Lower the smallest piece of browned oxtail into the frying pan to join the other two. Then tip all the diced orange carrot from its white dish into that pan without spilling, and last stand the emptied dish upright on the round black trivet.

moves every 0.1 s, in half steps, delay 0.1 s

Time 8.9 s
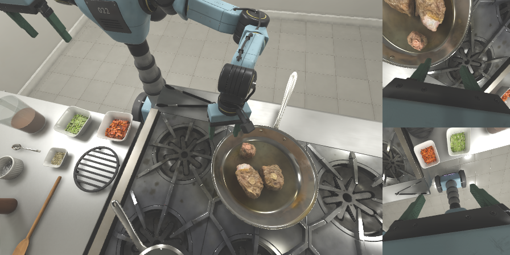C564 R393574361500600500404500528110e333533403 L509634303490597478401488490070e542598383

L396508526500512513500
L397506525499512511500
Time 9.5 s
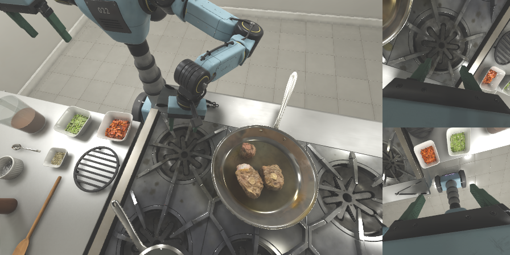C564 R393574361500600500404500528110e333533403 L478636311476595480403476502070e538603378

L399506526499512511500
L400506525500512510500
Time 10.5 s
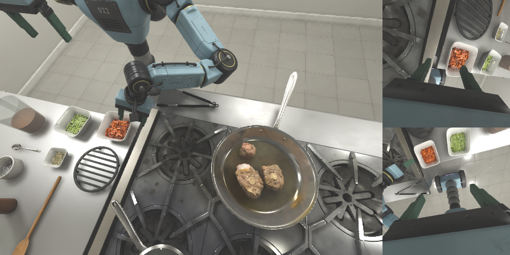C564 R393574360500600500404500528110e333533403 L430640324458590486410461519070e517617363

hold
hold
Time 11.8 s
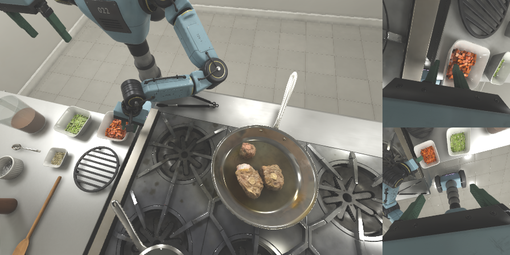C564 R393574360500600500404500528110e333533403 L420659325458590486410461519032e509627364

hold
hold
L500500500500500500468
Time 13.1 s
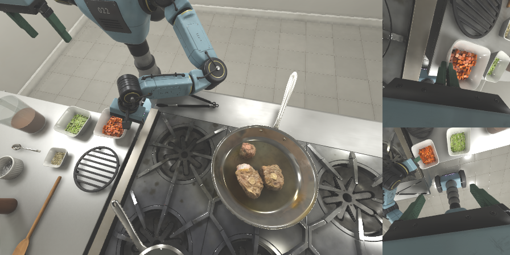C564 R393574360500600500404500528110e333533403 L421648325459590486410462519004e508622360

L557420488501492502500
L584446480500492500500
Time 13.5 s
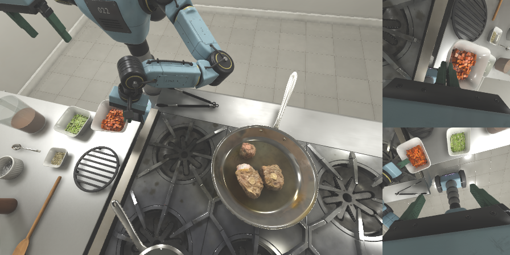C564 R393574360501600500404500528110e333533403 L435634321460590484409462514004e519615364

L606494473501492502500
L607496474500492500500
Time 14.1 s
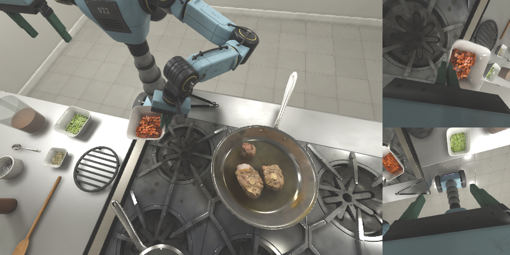C564 R393574361500600500404500528110e333533403 L470633312461590480408461506004e538605379

L606496473498492501500
L607494474500492500500
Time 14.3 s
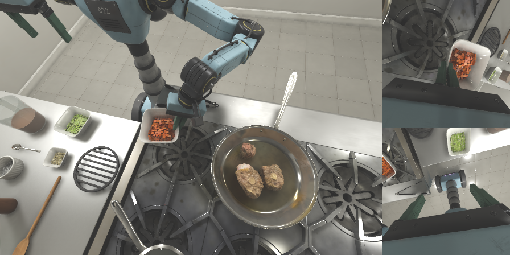C564 R393574360501600500404500528110e333533403 L478632310461590479408461504004e540603382

L604494474500490500500
L604496474500490500500
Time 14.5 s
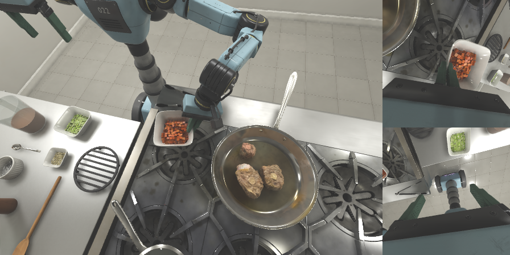C564 R393574360500600500404500528110e333533403 L490632307462590478408461501004e543600385

L604496474500492500500
L607496474497492500500
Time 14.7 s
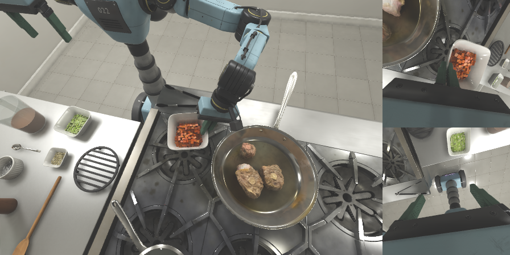C564 R393574360500600500404500528110e333533403 L505632303463590477408461497004e544597387

L606494473495492497500e502488503
L607492472491490492500
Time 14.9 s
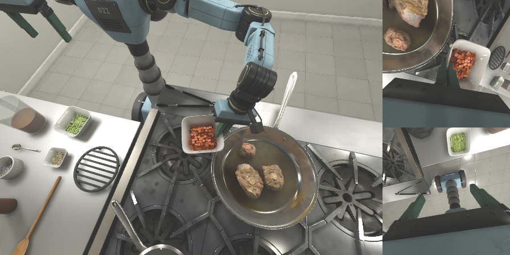C564 R393574360500600500404500528110e333533403 L513632301463590476408461496004e544596387

L607490472490490487500
L607488472488492484500
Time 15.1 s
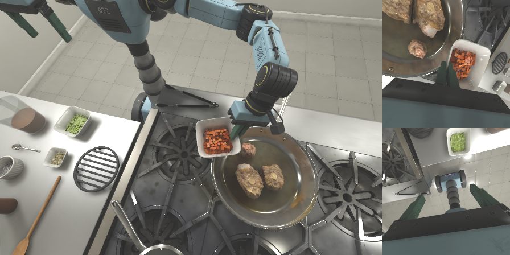C564 R393574360500600500404500528110e333533403 L525631298467590472407464494004e544595387

L607488472484492482500
L609486470481492479500
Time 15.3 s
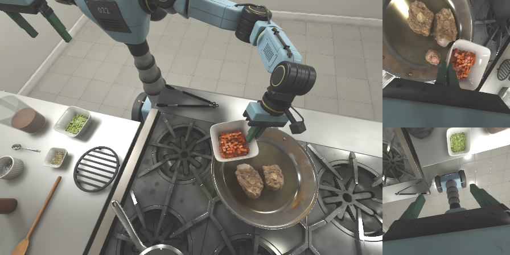C564 R393574360500600500404500528110e333533403 L537630295474591467405470492004e544596386

L610484472481492476500
L609482470480490475500
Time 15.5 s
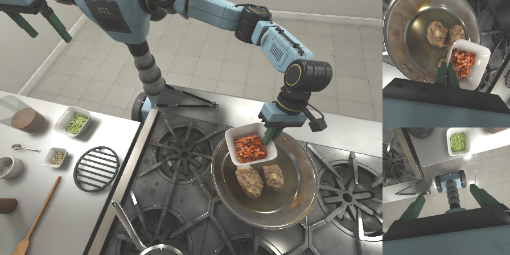C564 R393574360500600500404500528110e333533403 L550629292482590460403477492004e543595385

L609482470481490472500
L603482473479492470500
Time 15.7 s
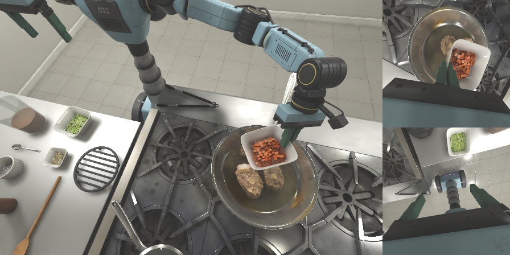C564 R393574360500600500404500528110e333533403 L565627288495588452401488489004e541595382

L594482474479492470500
L578484480483494475500
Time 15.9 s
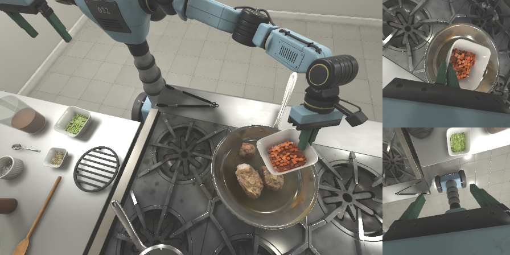C564 R393574360500600500404500528110e333533403 L576625285506584446401498487004e540595380

L560486483487496480500
L533488490491496489500
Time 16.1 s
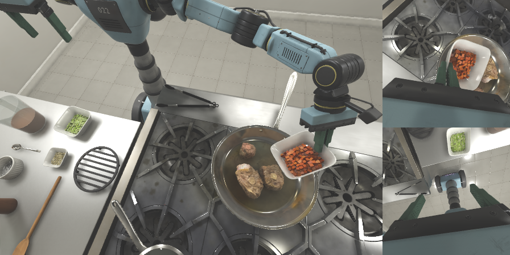C564 R393574360500600500404500528110e333533403 L584624283514580441401507485004e539594378

hold
hold
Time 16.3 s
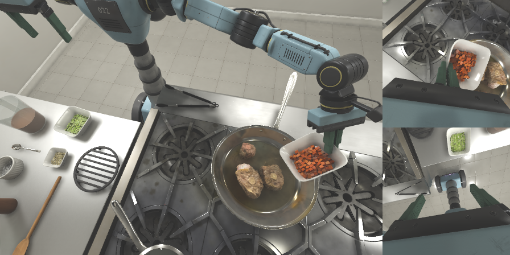C564 R393574360500600500404500528110e333533403 L587623282518578440402509483004e539594378

L499496498
hold
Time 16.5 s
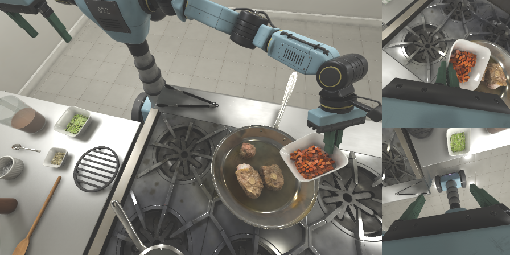C564 R393574360500600500404500528110e333533403 L587623282518578440402509483004e539594378

hold
L498498501
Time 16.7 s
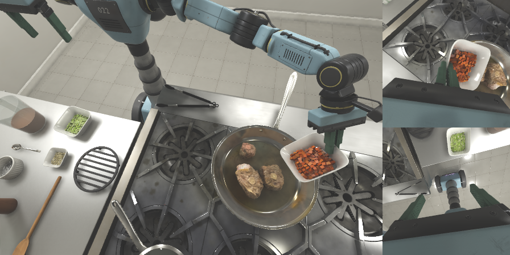C564 R393574360500600500404500528110e333533403 L587623282518578440402509483004e539594378

hold
hold
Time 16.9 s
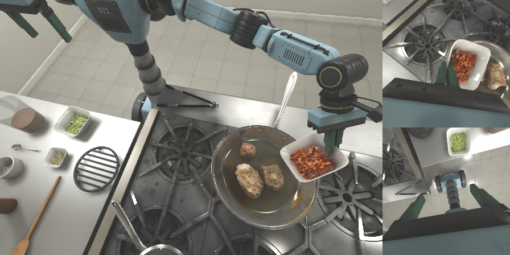C564 R393574360500600500404500528110e333533403 L587623282518578440402509483004e539594378

L498488504493500491500
L492478506486500478500
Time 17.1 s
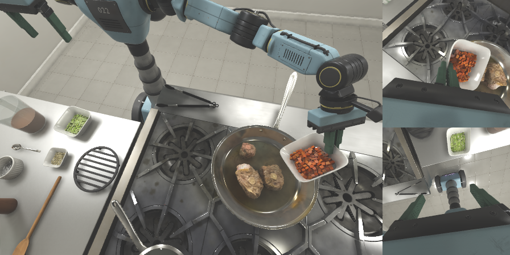C564 R393574360500600500404500528110e333533403 L587623282519577439402510483004e541595381

L485476510482500474500
L479480512481500472500
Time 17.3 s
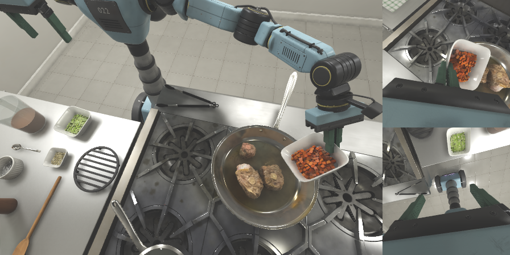C564 R393574360500600500404500528110e333533403 L586621283524573436403517482004e543595385

L476486511481500469500e527422563
L474490513481500469500e513432546
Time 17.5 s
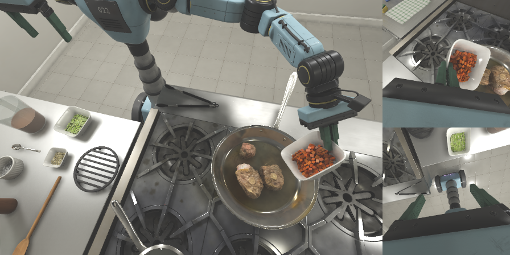C564 R393574360500600500404500528110e333533403 L584619284534563430406528480004e549584397

L474492515482502471500
L475494517485502474500
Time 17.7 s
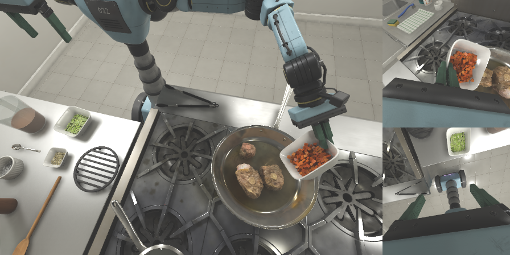C564 R393574360500600500404500528110e333533403 L582619285540555427409536478004e549581399

L477494516483500475500
L478492514483500475500
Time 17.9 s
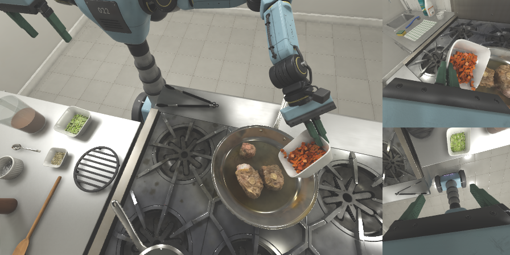C564 R393574360500600500404500528110e333533403 L579619287544547423413544477004e550577402

L476490514483500475500
L476486514483500475500
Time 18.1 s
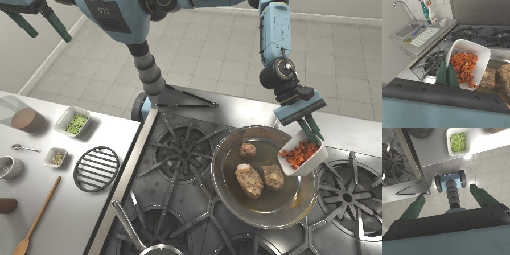C564 R393574360500600500404500528110e333533403 L576618289549536420419552474004e550576405

L474488515485500474500
L474488515485500474500
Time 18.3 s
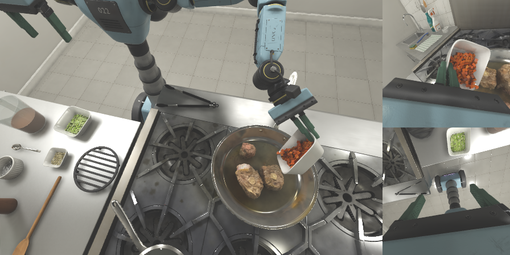C564 R393574360500600500404500528110e333533403 L573617291551526418424558470004e551576405

L474488515483500475500
L474490515483500475500
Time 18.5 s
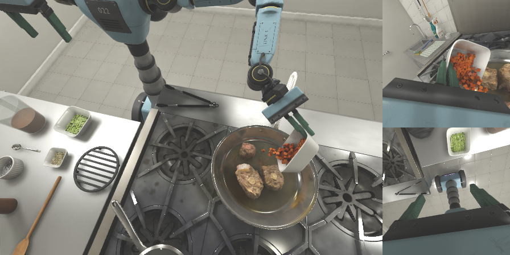C564 R393574360500600500404500528110e333533403 L571616292553519417428562468004e551576406

L471494515483500475500
L471496515485500474500
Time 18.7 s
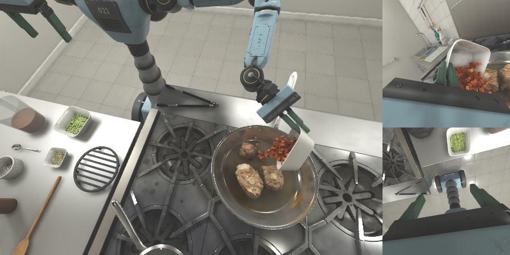C564 R393574360500600500404500528110e333533403 L568615294554508416434566464004e551577405

L474498515483498472500
L474498515482498474500
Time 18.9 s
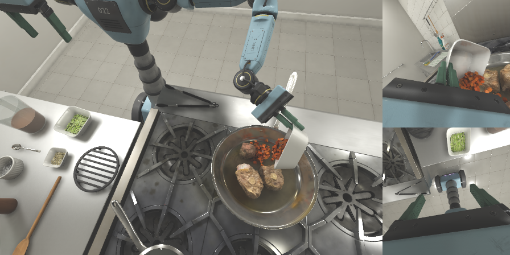C564 R393574360500600500404500528110e333533403 L564615296555496416443571459004e551580404

L472502517483500475500
L472502517486500476500
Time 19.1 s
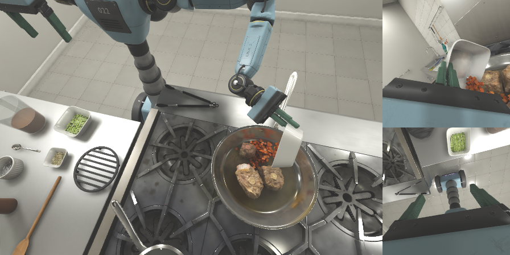C564 R393574360500600500404500528110e333533403 L562615297554487417448573455004e551581403

L474504515487500477500
L479504512487500480500
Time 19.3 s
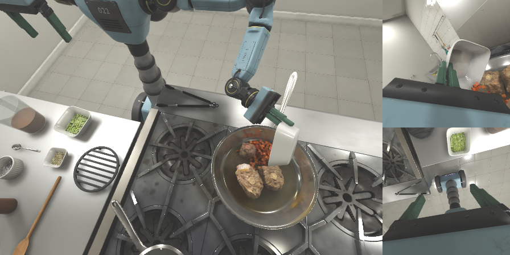C564 R393574360500600500404500528110e333533403 L558615299552476418457575450004e550584401

L488502507490500487500
hold
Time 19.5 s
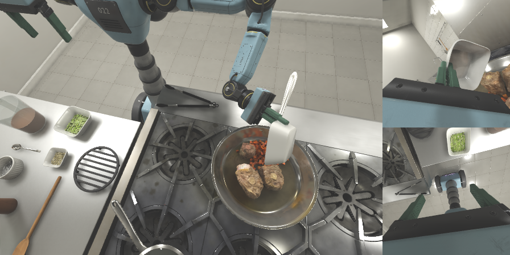C564 R393574360500600500404500528110e333533403 L556616301550469419461576447004e550587399

hold
hold
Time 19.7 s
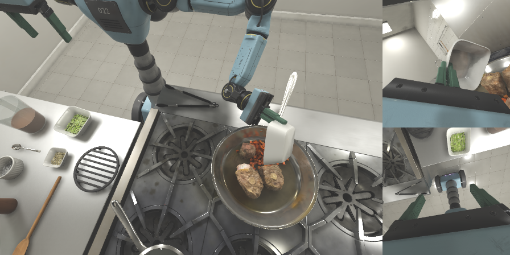C564 R393574360500600500404500528110e333533403 L556616301550468419462575446004e550587399

hold
hold
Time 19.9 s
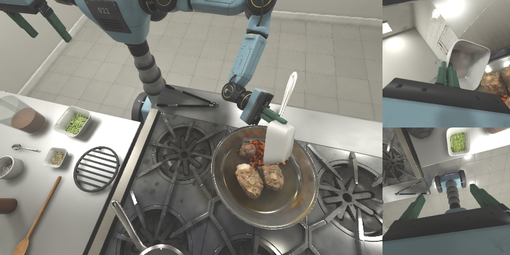C564 R393574360500600500404500528110e333533403 L556616301550468419462575446004e550587399

hold
L500496500499498498500
hold
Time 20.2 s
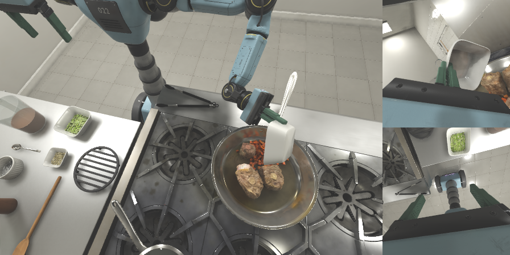C564 R393574360500600500404500528110e333533403 L556616301550468419462575447004e550587399

hold
hold
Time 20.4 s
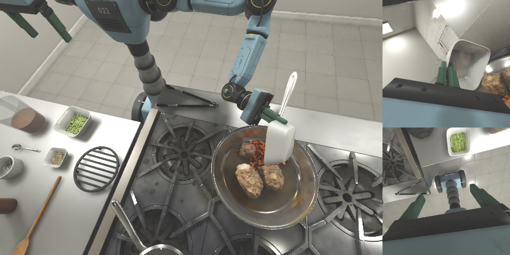C564 R393574360500600500404500528110e333533403 L556616301550468420463576446004e550587399

L490486497503502508500
L478474494508502514500
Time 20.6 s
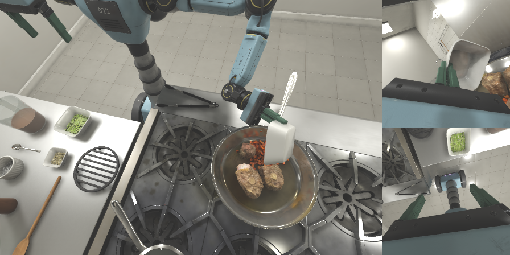C564 R393574360500600500404500528110e333533403 L556616301550468420462576447004e550586400

L464466493510502520500
L454468490514504524500
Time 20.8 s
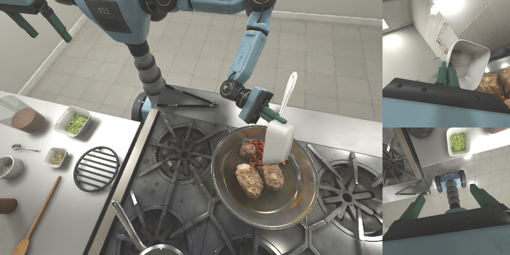C564 R393574360500600500404500528110e333533403 L553612300552475418457575450004e550583401

L446474489515504529500
L437482488515504529500
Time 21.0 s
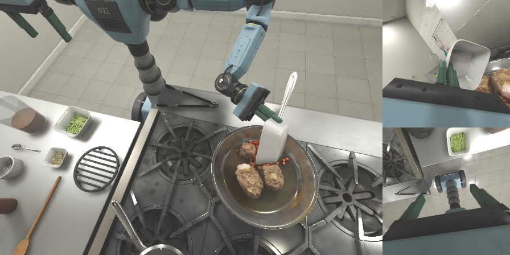C564 R393574360500600500404500528110e333533403 L549610299553483417451574454004e550582402

L429494487518504529500
L425502485518504529500
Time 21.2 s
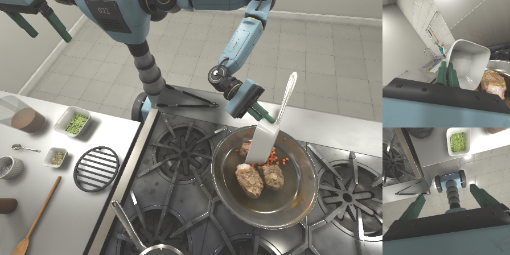C564 R393574360500600500404500528110e333533403 L540608297553498415440570461004e550582401

L425508485517504532500
L425512488517504532500
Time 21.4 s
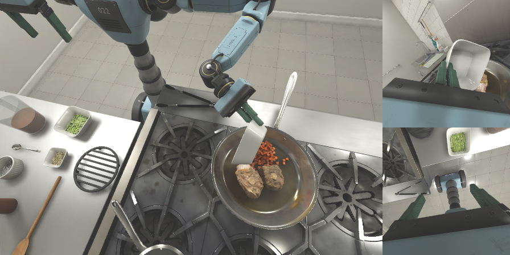C564 R393574360500600500404500528110e333533403 L534608296552507415434567466004e550584400

L422512488519504531500
L422514488518504529500
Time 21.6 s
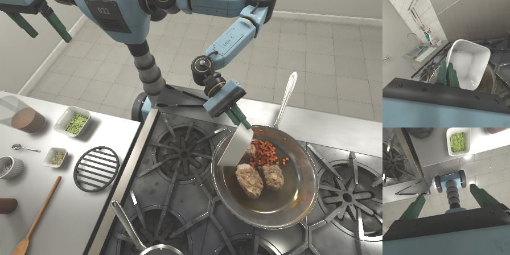C564 R393574360500600500404500528110e333533403 L526610295549520415426561471004e549587396

L420516486518504529500
L419516487519504531500
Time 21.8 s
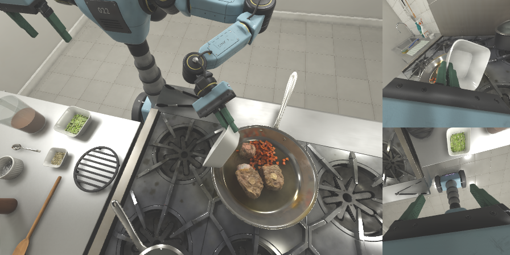C564 R393574360500600500404500528110e333533403 L515612293544534417418552478004e545594388

L417516489519502531500
L415518488519502531500
